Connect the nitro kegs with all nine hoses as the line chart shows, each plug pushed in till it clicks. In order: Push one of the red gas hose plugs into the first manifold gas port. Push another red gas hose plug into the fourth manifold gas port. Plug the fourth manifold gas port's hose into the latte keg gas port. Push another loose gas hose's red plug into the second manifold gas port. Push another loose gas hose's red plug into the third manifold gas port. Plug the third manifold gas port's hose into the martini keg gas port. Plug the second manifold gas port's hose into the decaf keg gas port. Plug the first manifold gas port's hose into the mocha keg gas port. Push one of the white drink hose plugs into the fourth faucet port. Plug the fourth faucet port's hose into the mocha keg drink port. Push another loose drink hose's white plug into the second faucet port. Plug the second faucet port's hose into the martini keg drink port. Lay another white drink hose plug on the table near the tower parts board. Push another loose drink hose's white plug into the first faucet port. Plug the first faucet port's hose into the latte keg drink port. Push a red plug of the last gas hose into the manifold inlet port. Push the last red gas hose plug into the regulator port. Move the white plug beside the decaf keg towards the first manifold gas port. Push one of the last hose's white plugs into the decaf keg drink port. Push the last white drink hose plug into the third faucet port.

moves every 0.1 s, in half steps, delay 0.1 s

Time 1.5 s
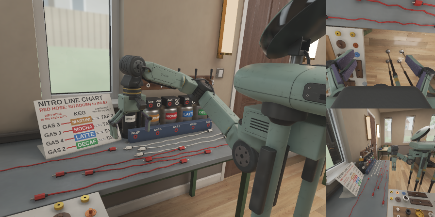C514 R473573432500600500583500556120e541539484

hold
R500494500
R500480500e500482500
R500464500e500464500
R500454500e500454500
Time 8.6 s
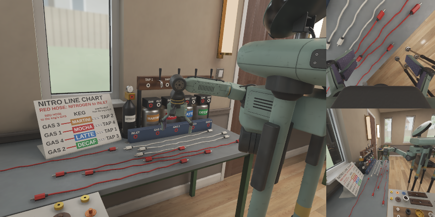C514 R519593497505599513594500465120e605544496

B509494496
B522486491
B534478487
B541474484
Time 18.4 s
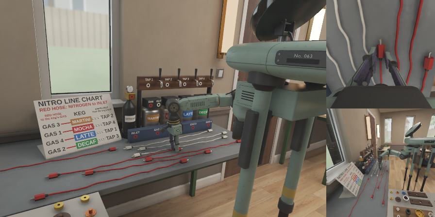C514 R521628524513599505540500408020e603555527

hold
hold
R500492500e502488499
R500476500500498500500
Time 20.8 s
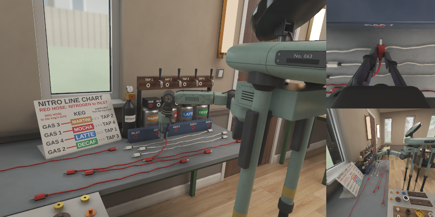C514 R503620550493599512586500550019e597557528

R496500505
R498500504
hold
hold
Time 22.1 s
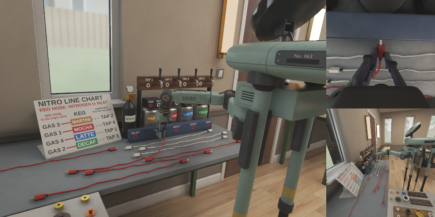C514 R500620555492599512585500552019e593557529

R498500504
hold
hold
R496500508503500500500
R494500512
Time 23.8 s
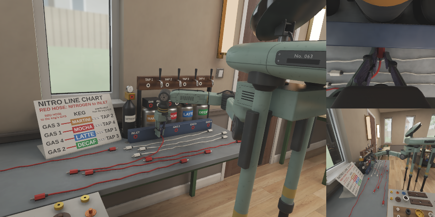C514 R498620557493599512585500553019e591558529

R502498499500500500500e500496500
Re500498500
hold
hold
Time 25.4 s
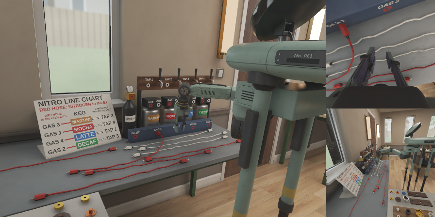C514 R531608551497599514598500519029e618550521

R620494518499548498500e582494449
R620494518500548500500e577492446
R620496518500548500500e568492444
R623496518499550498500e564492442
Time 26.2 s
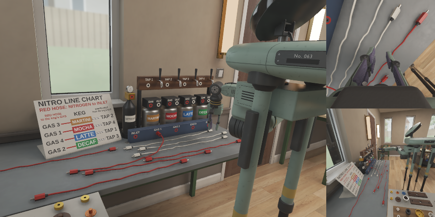C514 R583605559507599512586500449029e649547497

R620494518502548499500e534498452
R622498517500548497500e530498456
R611510515499544498500e522504466
R600524514500540500500e520512470
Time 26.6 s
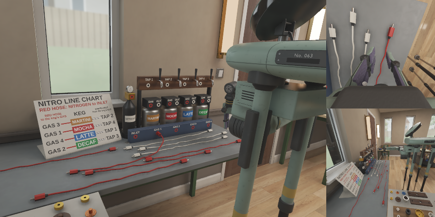C514 R609605563511599509563500422029e657547487

R570542511500528500500e514520482
R539554506500516497500
R514546502
R504530502
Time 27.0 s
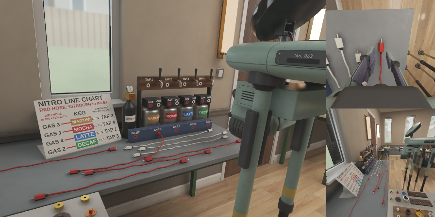C514 R622614565512599506547500412029e660551483

R500516500
R497508500
hold
R500500500
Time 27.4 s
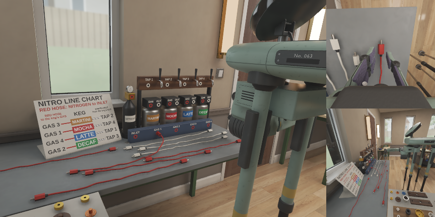C514 R622617565513599507548500412029e660554483

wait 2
R500512500
R500526500
R500538500
R499542498e503520498
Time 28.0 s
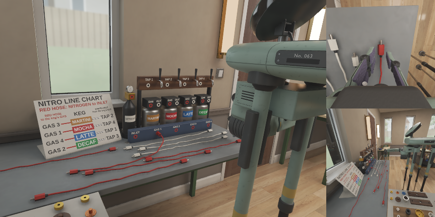C514 R622620565513599507548500412029e660555483

R500538497e502512499
R500524500
R500512500
hold
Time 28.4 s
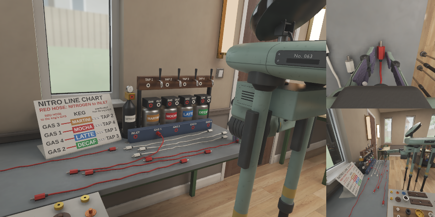C514 R622627565513599507548500412029e660558483

hold
R500502500500500500471
hold
hold
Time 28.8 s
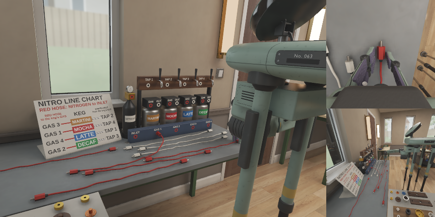C514 R622628565513599507548500412028e660558483

hold
hold
hold
hold
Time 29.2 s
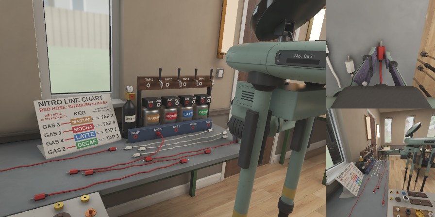C514 R622628565513599507548500412020e660558483

hold
R500500500
R500486500
R497468502500496500500
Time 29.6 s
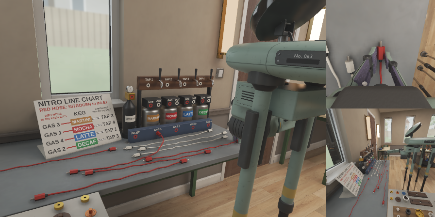C514 R622628565513599507548500412019e660558483

R490444513500482500500
R482434526500466500500
R472450536498452501500e482476526
R466474542500442500500e480486530
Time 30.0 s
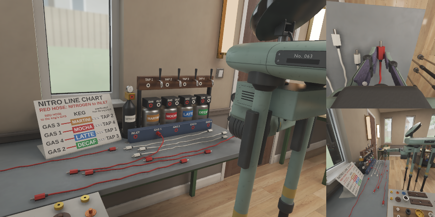C514 R620617568512599508559500419019e659554485

R465492543500440500500
R465498543500440500500
R463498545503438500500
R464498546503438500500e477506532
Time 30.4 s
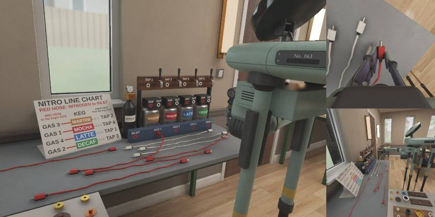C514 R612614577507599511588500452019e654554492

R465500543502438499500e473504535
R466502542500440500500e474508532
R465504543501438502500e472512533
R466508542501438502500
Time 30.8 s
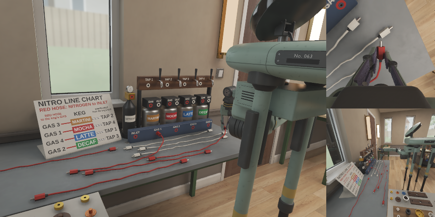C514 R605614586501599514600500496019e649556499

R469520543502438499500
R472528543502442499500
R472526546502458499500
R473516547502476499500e454504539
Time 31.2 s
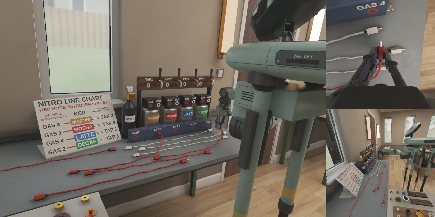C514 R598618595494599513592500540019e642560507

R477506537502488499500
R486500525
R492498513501500502500
R496500508
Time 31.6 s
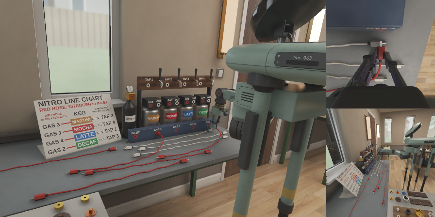C514 R593620603493599512586500551019e634561513

R496500505
hold
hold
hold
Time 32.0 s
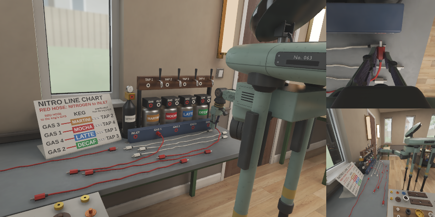C514 R592620605493599513586500550019e633561514

R495500506500498500500
R492500513
R489500516
R491500514
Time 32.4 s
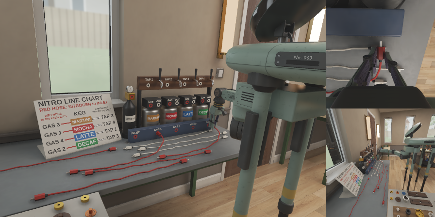C514 R591620606492599512586500551019e631562515

R492500513
R496500511
R496500508
R495500506
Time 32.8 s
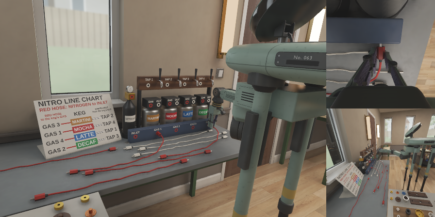C514 R590620609492599512586500551019e628562517

hold
R498500504
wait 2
R496500508503500500500
R494500512
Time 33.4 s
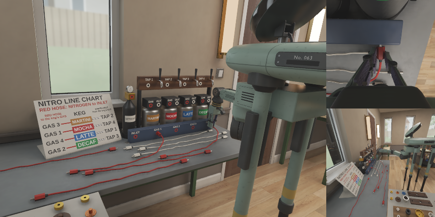C514 R590620609493599512586500551019e627562517

R492500516504500502500
R489502518
R487502522507500502500
R486502525
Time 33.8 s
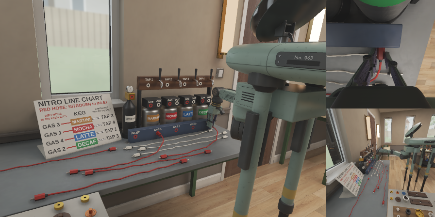C514 R589620611492599512586500551019e625562518

R486502525507500502500
R487502522
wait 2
R492502516506500501500
R494500509503500500500
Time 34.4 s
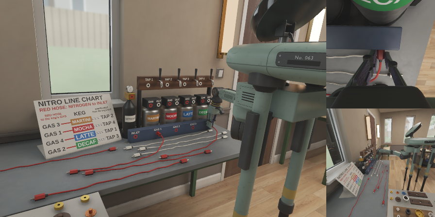C514 R589620611492599512586501551019e624563519

R498500504502500499500e502492499
R500498500e503488500
hold
hold
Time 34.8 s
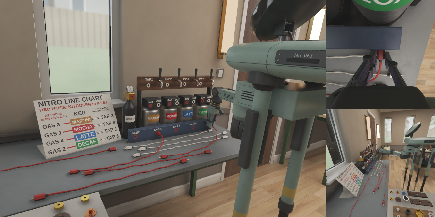C514 R589620611493599512586500551019e624561519

R500498500500500500500
hold
R500498500500500500510
hold
R500496500
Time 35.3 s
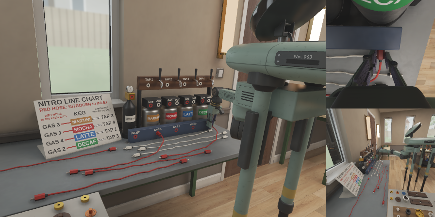C514 R589620611493599512586500551022e624561519

R500486497
R504472489
R517456465500498500500
R520450440500494500500
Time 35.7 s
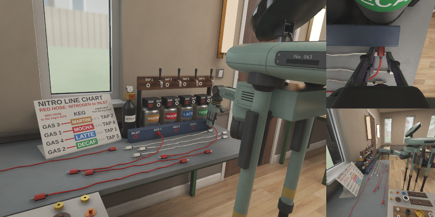C514 R589615609493599513586500552029e625560518

R494464418500484500500
R456482403497470500500e554488458
R430492402497462500500e534492472
R421494404498458501500e523494481
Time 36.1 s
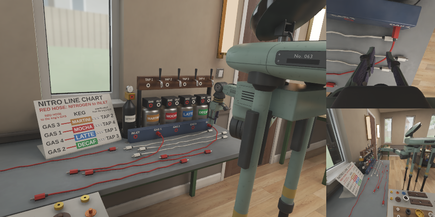C514 R583608589491599511574499567029e640556508

R419496408498458501500e515498487
R417496407497458500500e505502496
R418496409497458500500e498498501
R418496409498458501500e494496505
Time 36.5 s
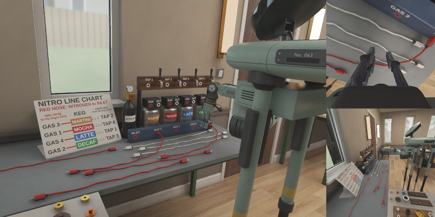C514 R568607572489599508554499584029e642555506

R415494406498458501500e487498510
R417494407498458501500e482502516
R417496407497458500500e472500523
R419496411498460501500e469498525
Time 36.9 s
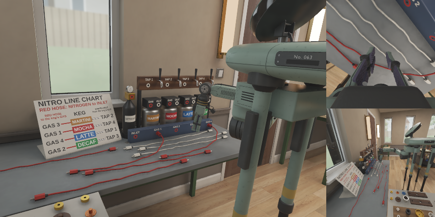C514 R551606552487599505526499597029e640555508

R418496409498458501500e464502529
R417494407498458501500e455500533
R418496406497458500500e443498537
R419494408497458500500e434496539
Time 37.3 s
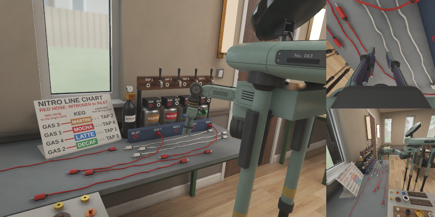C514 R533605532486599500495499600029e632554514

R419494408498460501500e429496538
R419498408498460501500e423496537
R425510416498462501500e418502533
R433526426500466500500e420508529
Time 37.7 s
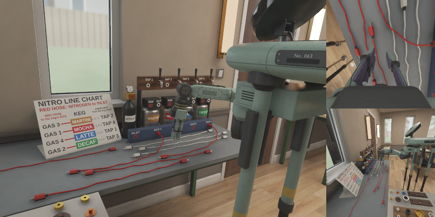C514 R516605512487599495465500594029e616553522

R455542449500476500500e443520520
R475552469498486501500e471528511
R490544490e491526504
R496530498e501516502
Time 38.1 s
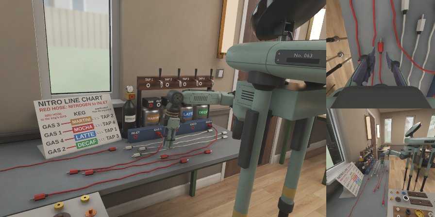C514 R508614502489599493451500587029e603556527

R500518500
R501508502
hold
hold
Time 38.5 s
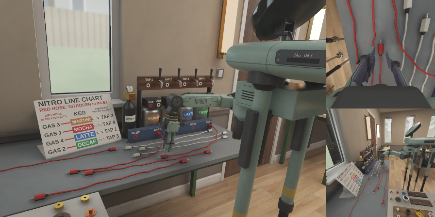C514 R508617502488599493451500587029e603559527

hold
R501512502
R500526503500502500500
R500538503
R498542501
